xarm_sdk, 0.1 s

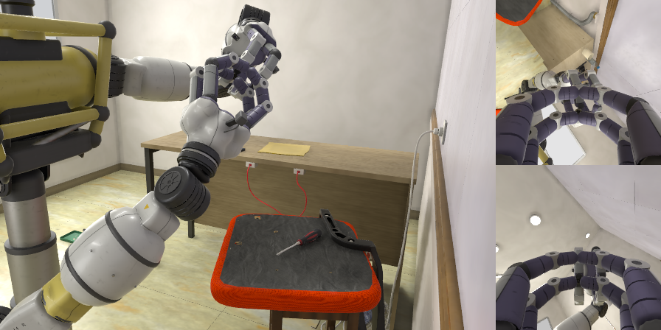R 583 135 1239, 11 72 69, 62 49 -61, 0, tips 29 -12 210, 29 11 210, -29 15 211, -29 -16 211. L 571 174 1209, 20 -85 -48, 76 -18 62, 0, tips 29 12 211, 29 -11 211, -29 -11 211, -29 12 211. Camera 888 -740 1274, -30 91 -28, 95 32 1
right.set_servo_cartesian([583.3, 134.6, 1239.2, -41.9, -22.9, -32.3])
right.set_gripper_position(0)
right.move_thumb(29.5, -12.4, 210.1)
right.move_index(29.5, 10.5, 210.2)
right.move_middle(-29.5, 15.4, 211.4)
right.move_ring(-29.5, -15.7, 211.2)
left.set_servo_cartesian([571.1, 174.3, 1209.1, 127.9, 37.9, 38.7])
left.set_gripper_position(0)
left.move_thumb(29.5, 12.4, 210.6)
left.move_index(29.5, -11.1, 210.7)
left.move_middle(-29.5, -11.3, 211.2)
left.move_ring(-29.5, 11.6, 211.1)

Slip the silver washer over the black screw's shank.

right.move_thumb(29.5, -12.0, 210.1)
right.move_index(29.5, 8.9, 209.3)
right.move_middle(-29.5, 11.5, 209.6)
right.move_ring(-29.5, -11.1, 209.6)
left.set_servo_cartesian([571.8, 171.5, 1208.1, 127.9, 37.9, 38.7])
left.move_thumb(29.5, 8.4, 208.6)
left.move_index(29.5, -5.1, 207.7)
left.move_middle(-29.5, -4.3, 208.2)
left.move_ring(-29.5, 4.6, 208.1)
